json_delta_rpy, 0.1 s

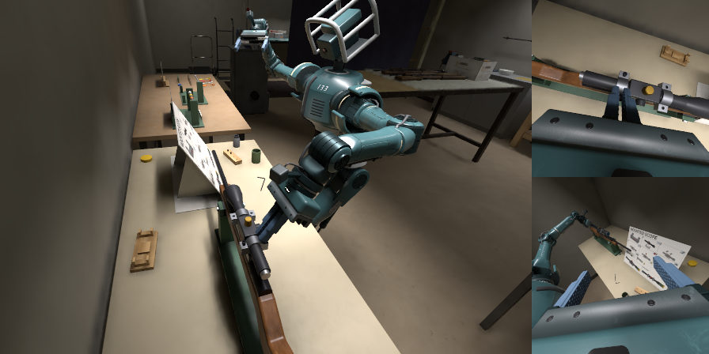R 343 -219 472, 46 81 -36, 85 -52 -8, 110. L 553 622 242, 57 3 -82, 5 -100 0, 7. Base. Camera 699 972 629, -31 -77 -55, -94 33 7

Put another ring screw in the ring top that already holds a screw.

{"left": {"position": {"x": 0.0, "y": 0.1, "z": -0.6}, "grip": 0.00}}
